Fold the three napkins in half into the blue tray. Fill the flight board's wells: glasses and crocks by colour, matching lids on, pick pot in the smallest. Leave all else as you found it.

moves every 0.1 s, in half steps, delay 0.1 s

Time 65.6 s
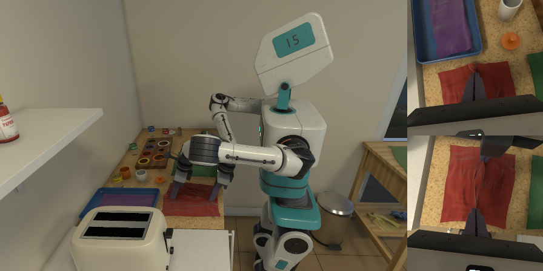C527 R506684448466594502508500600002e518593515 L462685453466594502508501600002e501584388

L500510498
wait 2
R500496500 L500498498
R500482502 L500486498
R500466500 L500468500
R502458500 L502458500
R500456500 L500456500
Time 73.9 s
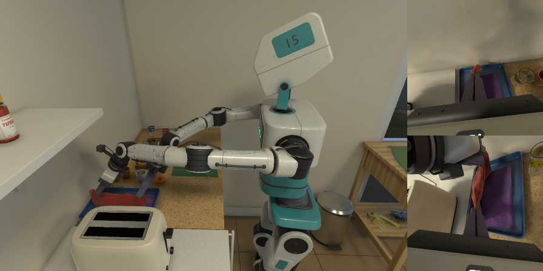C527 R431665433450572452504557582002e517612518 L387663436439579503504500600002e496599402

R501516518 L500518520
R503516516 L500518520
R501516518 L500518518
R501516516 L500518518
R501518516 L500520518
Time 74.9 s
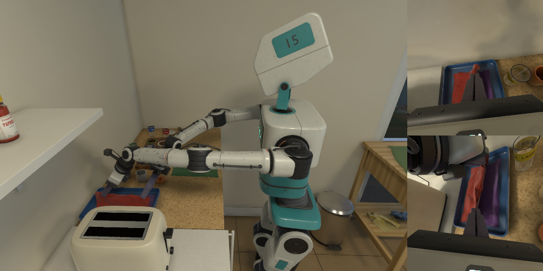C527 R432674442450572452504557582002e518617527 L388673446439579503504500600002e497607413

R501518514 L499520516
R501516514 L499518516
R502510512 L498516513
R502506508 L500512508
L499506504
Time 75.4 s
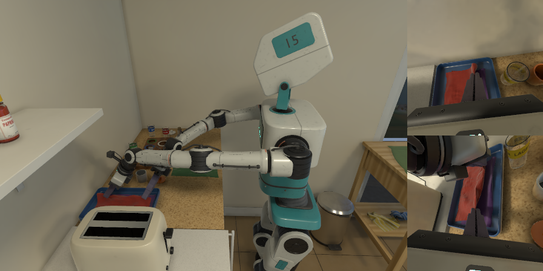C527 R432678446450572452504557582002e519620530 L388678450439579503504500600002e498612420

hold
hold
R502500500
R502500500500500500520 L500498500500502500520
hold
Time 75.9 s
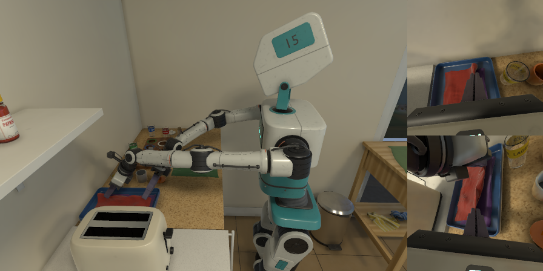C527 R432679446450572452504557582002e519620530 L388679450439579503504500600002e498613422

hold
hold
L500502500
hold
hold
hold
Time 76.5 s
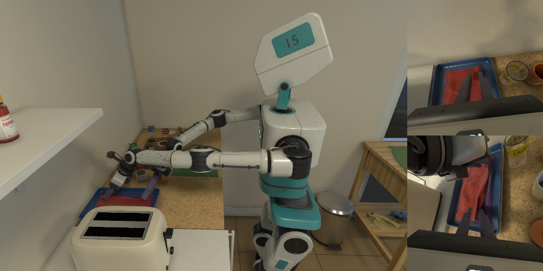C527 R432679446450572452504557582022e519620530 L388679450439579503505500600022e498613421

R500500502
R503494507 L503492504
R509486515 L509484506
R514476518 L515476505
R514470518e499476529 L519470504
R513468516 L519466504
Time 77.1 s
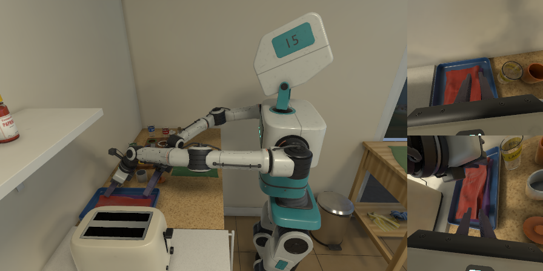C527 R434675449450572452504557582022e519618535 L390675452439579503505500600022e497608416

R513468516 L517464503e500456478
R512466512 L516464501
R512462510 L514462499
R512464508 L514462499
R509464506 L512462498
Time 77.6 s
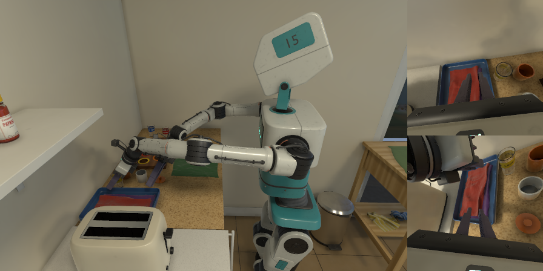C527 R438665453450572452504557582022e520612542 L395664452439579503505500600022e497597409

R507462507 L509462496
R507464505 L507462497
R504472501 L507470497
R502480500 L505482495
R500490500 L502492498
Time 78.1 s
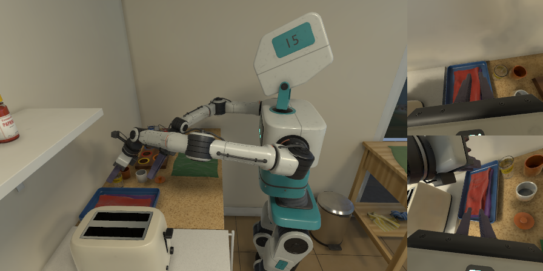C527 R439656454450572452504557582022e520608545 L397655451439579503505500600022e498590404

hold
hold
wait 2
B499500495
B499500481
R500500502 L500498502 B500500463
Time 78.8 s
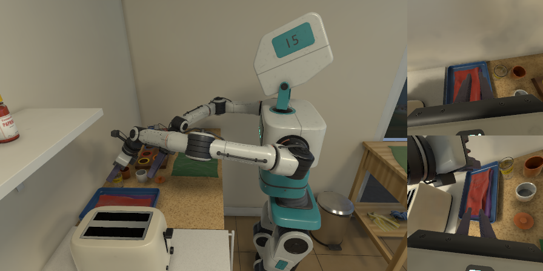C527 R439655454450572452505557582022e521607545 L397654452439579504506500600022e498589404

R501500504 L499500506 B501500450
R501500504 L499500506 B500500448
R500500502 B500500456
B500500472
R499500496 L499500496
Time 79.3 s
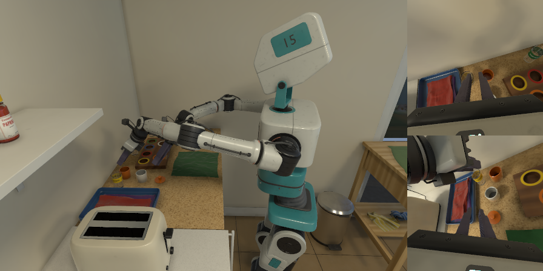C527 R441655481443572461518557580022e536607557 L398654486441579514522500598022e490590422

L499502494
R499500496
hold
hold
hold
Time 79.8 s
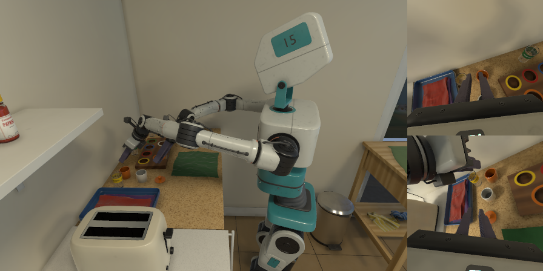C527 R441655483442572462519557580022e537607557 L399654488441579515524500597022e489589423

hold
R516492509504496499500 L516494507500496498503
R534484520507492497505 L532486516499492496506
R553478530511488496500 L548480525499490494500
R562480537513486493509 L557480530498488492509
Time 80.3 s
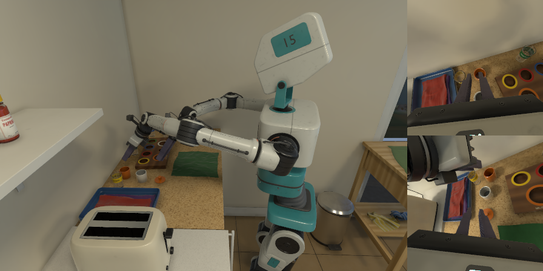C527 R446653486445575463517554583022e539606560 L403652491442580512520499598027e490587424

R566482538515486493500 L561486531498488490500
R568484538517486493512 L563488533498490490503
R570488537517486493500e529472535 L565492532498490490500
R571492539517488493503e534472536 L566492534498490490504
R571496539517490493500e536476536 L566496536498492490500
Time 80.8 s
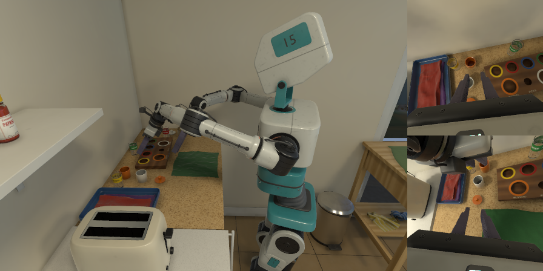C527 R465649497453583468508540591037e547599572 L421649500448585505509500600038e493581431

R571498539517492493503 L566498536500494490503
R570500537517494493500 L568500538500496490500
R570502537517496493503 L570502537498498492500
R570508537517498493500 L570508537498500492500
R568512536517500495503 L568512538500502490505
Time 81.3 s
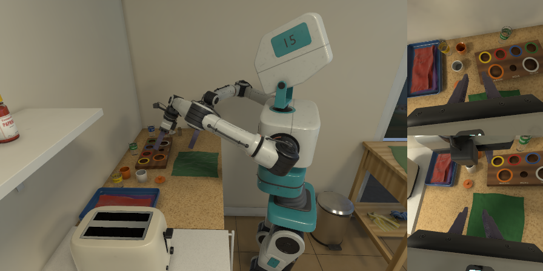C527 R484648508460589479505525597043e556594580 L440648510455589502505500600041e497578438

R565518532517502495500 L566516538500502490500
R565522530517502495500e521486512 L566522536498502492500
R563528531517502495500e518486509 L566528536498502492500
R561532531517502495504 L564534534500502492504
R556540528515502495500 L557544532500502492500
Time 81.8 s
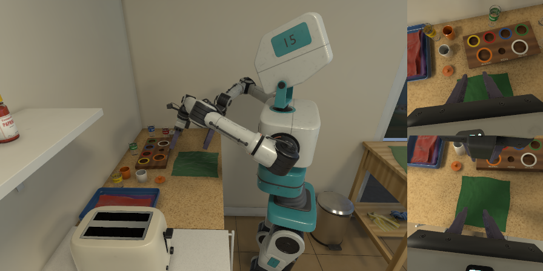C527 R503655516463593495507508599050e563591585 L459654520462593502507501600050e500579445

R547550523513502495500 L548552529501504494500
R527564515507502497500 L528562519
R509574506 L509572506e499528516
R498578500 L496578501
R496574499 L494574501
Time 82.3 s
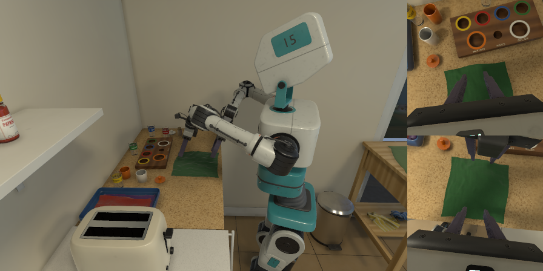C527 R511671521466594503509500600050e564596587 L467671525466594503508500600050e501586451

R496558499 L494558499
R496538499e493514497 L494538499
R498520500 L498518500
L500506500
R500500500
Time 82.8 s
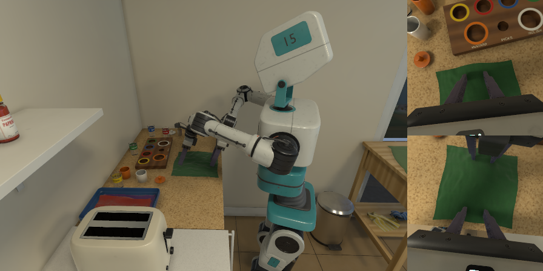C527 R510683521466594503508500600050e562603586 L466683525466594503508500600050e500593453

hold
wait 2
R498498500
hold
R498500500
hold
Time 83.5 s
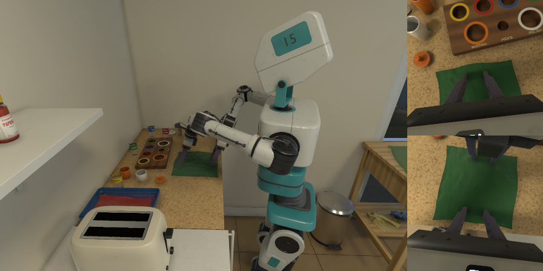C527 R510683521466594503509500600050e562603586 L466683525466594503509500600050e500593453

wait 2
R500502500 L500502500
R500506500 L500508500
R500510500 L500512500
R500512500 L500512500
L500510500
L500508500
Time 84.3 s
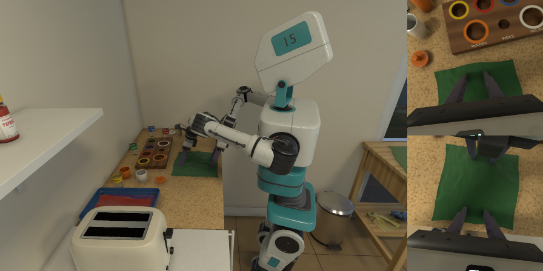C527 R509684521466594503509500600050e562604586 L466685525466594503509500600050e500594453

L500510500
R500504500 L500508500
R500506500500500500492 L500508500500500498492
hold
R500506500500500498492 L500506500
hold
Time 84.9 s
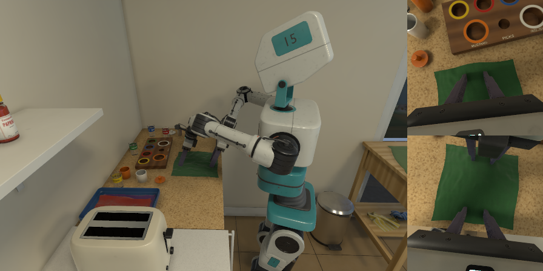C527 R509684521465594503509500600043e562604586 L466685525466594503509500600050e500594454

hold
hold
R500508500500500500494 L500508500500500500495
R500506500
L500506500
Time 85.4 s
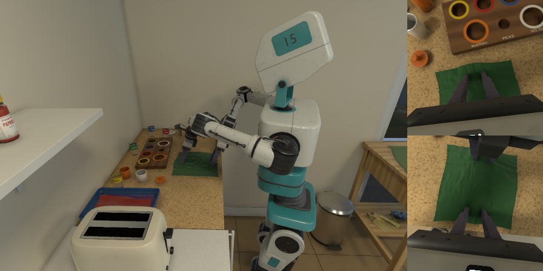C527 R509684521465594503509500600037e562604586 L466685525466594503509500600038e500594454

hold
R500506502500500498494 L500506500500500498493
L500508500
hold
hold
R500506502500500500494 L500506500500500500495
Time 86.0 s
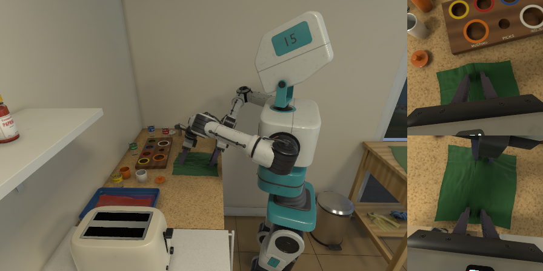C527 R509684521466594503508500600032e562604586 L466685525466594503509500600032e500594454

hold
hold
L500508500
R500508500500500498494 L500508500500500500493
hold
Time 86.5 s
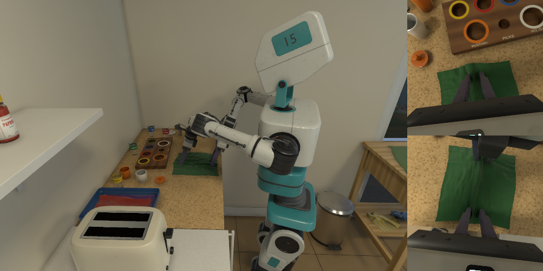C527 R509684521465594503508500600021e562604586 L466685525466594503508500600021e500594453

R502506500
L500506500
R500506500500500500494 L500506500500500498494
hold
R500506502 L500508500
R500506502500500498500
